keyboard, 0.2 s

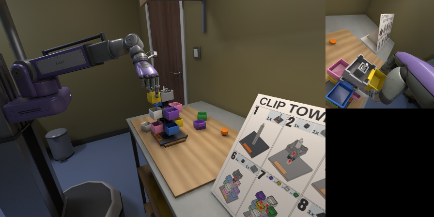R -53 164 642, 1 100 1, 46 0 -89, 26, tips 15 13 122, 15 77 123, 7 32 70, -8 28 66, -17 31 57. Base. Camera 395, -3 34 94, 100 10 0

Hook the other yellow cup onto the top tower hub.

> r1 thumb 0 -1 0 index 0 2 0
